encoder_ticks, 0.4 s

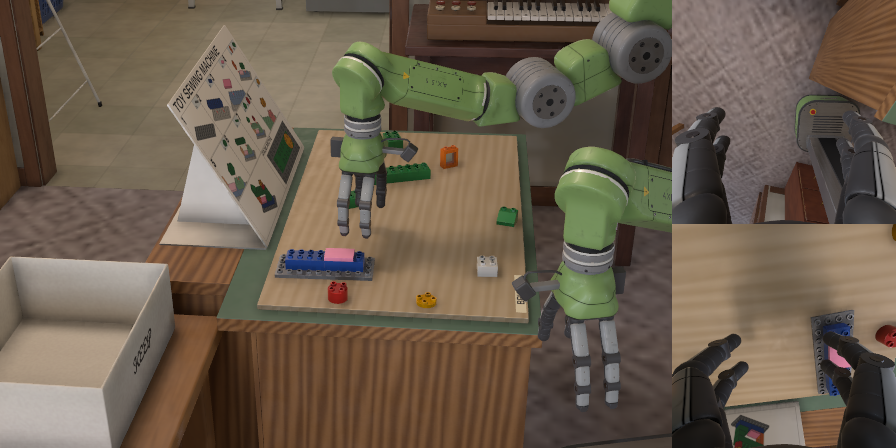R joints -5 8 49 53 127 140 64, 564 -153 74, 1 1 -100, 39 92 1, 92, tips 19 -56 147, 18 52 147, -18 52 147, -18 -53 147. L joints 27 -40 80 74 64 -153 128, 370 342 99, 0 0 -100, 0 -100 0, 126, tips 18 74 147, 18 -74 147, -18 -74 147, -18 74 147. Torso joints 703. Base. Camera 807 1366 891, -11 -87 -48, -99 14 -2
1990,2134,2600,2654,3488,3637,2779,92,19,-56,147,18,52,147,-18,52,147,-18,-53,147,2351,1599,2959,2892,2782,305,3502,126,18,74,147,18,-74,147,-18,-74,147,-18,74,147,703,0,0,2048

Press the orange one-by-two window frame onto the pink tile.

2105,1959,2714,2755,3411,3732,2770,65,19,-44,147,18,34,147,-18,35,147,-18,-35,147,2350,1600,2958,2892,2781,306,3502,126,18,74,147,18,-74,147,-18,-74,147,-18,74,147,703,0,0,2048
